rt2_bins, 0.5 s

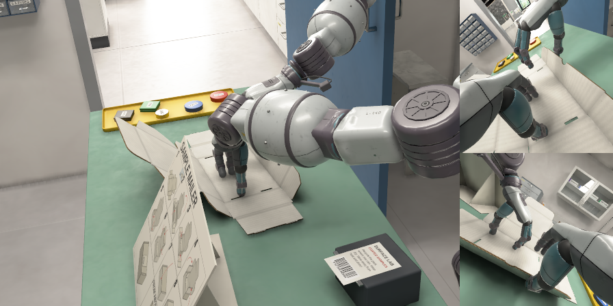R 608 -311 927, 38 4 -92, 92 9 38, 71, tips 20 11 154, 30 102 155, 6 103 155. L 686 -189 883, 0 -1 -100, -10 100 -1, 74, tips 22 -10 154, 30 -105 155, 6 -105 155. Base. Camera 901 1039 1675, -15 -85 -50, -97 22 -9

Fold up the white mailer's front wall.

0 152 131 125 122 187 128 140 129 130 127 128 128 128 128 128 128 128 128 128 128 128 128 92 128 127 128 128 127 127 127 127 128 128 128 128
